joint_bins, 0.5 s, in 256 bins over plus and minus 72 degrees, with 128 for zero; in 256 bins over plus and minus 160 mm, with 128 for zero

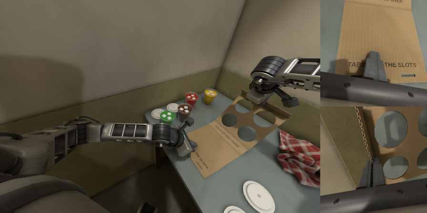R joints 106 25 -116 79 -114 79 10, 619 -222 186, 49 -43 -75, -56 50 -66, 2. L joints 40 36 -72 116 -150 50 -154, 414 -6 18, 45 -57 -68, -79 -62 0, 0. Torso joints 370. Base. Camera 116 33 471, 69 29 -66, 39 -92 0

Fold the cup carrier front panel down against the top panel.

111 119 110 119 88 122 157 0 128 128 128 128 128 128 128 0 128 128 128 128
